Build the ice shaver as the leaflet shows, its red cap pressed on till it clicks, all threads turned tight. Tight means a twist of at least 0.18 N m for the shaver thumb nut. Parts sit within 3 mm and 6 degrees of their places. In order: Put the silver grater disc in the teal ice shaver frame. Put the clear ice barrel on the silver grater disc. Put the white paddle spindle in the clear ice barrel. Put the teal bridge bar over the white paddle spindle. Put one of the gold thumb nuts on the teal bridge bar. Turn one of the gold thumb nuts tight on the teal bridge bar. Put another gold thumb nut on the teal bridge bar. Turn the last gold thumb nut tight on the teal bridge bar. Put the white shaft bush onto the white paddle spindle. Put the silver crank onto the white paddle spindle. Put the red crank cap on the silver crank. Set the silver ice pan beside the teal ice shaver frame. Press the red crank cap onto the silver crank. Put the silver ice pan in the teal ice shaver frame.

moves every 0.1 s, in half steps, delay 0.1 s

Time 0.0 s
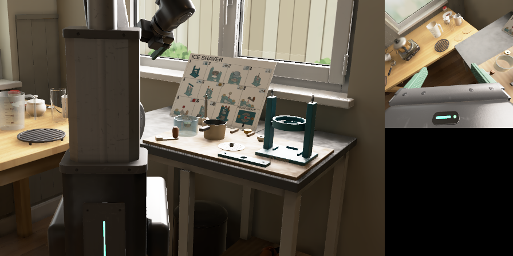C516 R457545616444562555581525554110e449468509

hold
B504497500
B513489500
B525479500
B535471501
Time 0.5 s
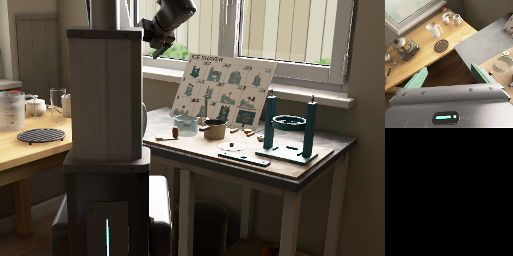C516 R461545621444562556581525554110e453468515

B540467501
B539467501
B533473500
B522482500
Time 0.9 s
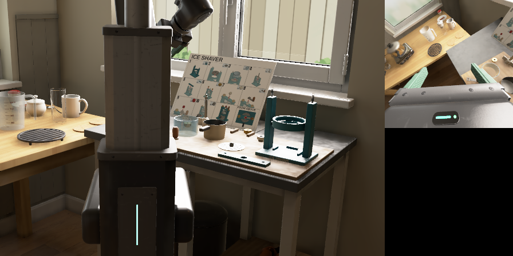C516 R473546639444562555581525554110e465468532

B510492500
hold
hold
hold
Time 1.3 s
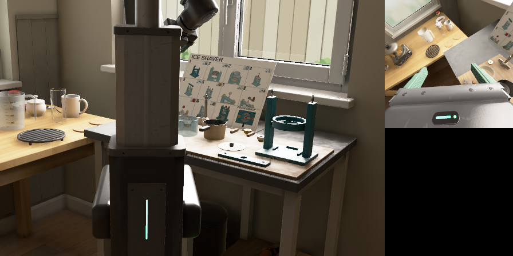C516 R474545641444562555581525554110e467468534

hold
hold
hold
R516516498506508504460
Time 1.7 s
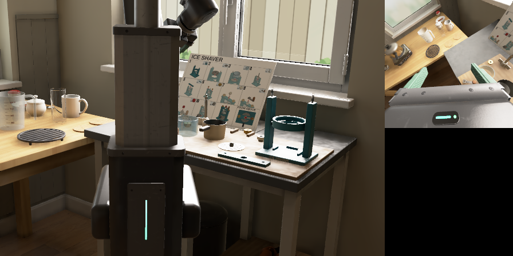C516 R475545641444562555581525554110e467468534

R534534494512516508460
R553554493520526511460
R566566492524534510500
R574572491523540508460
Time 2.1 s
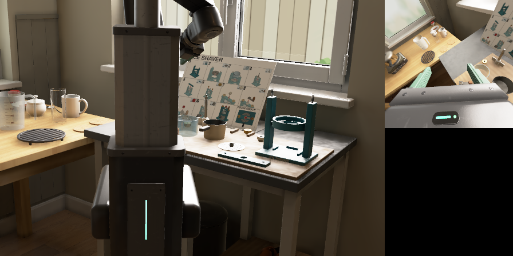C516 R483554640449552569586525545080e467468538

R578574489519544505464
R579576487513548501500
R579576487507548497500
R578578485501546493500
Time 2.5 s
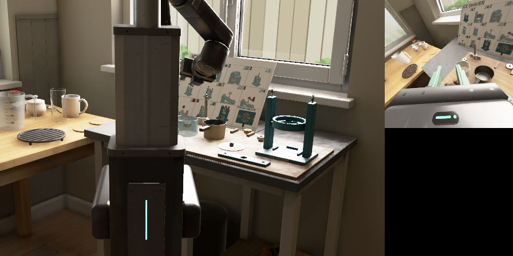C516 R500570638474540588596523517034e475467550

R579580482498544490500
R578580480491542489500
R578580480486540486500
R576582479480536484500
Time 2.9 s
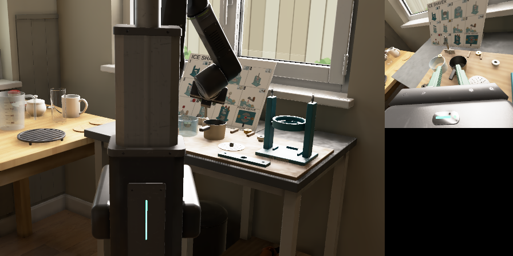C516 R520590634510545589597515481034e497472564

R576584479476532484500
R567586485475524487500
R558584493476516490500
R537570506483506496500
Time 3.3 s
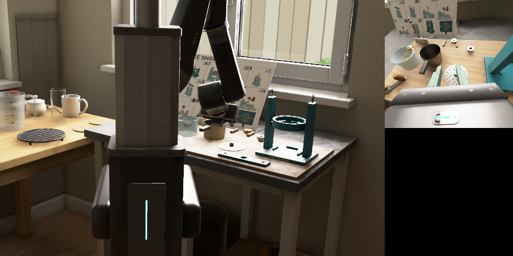C516 R535608631530558576593501463034e517481574

R516550513490500502500
R504524509
R499506503
hold
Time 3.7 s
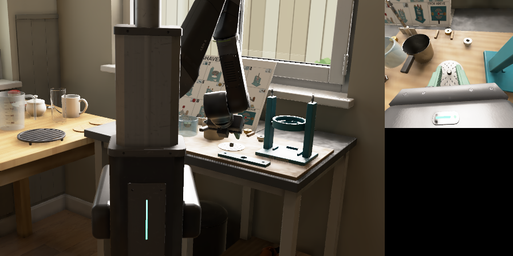C516 R537615633529561573593500463034e523486579

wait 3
R498498501
hold
R497498499
R497498499
hold
hold
R501514508
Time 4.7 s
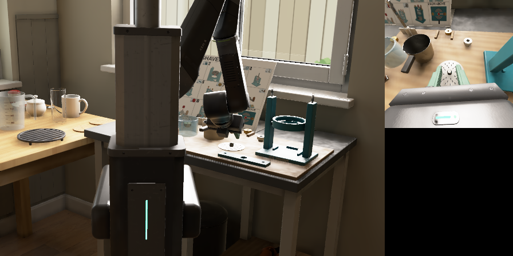C516 R537615633529561573593500463034e523485578

R505528517
R504534514
R500530504
R498518501
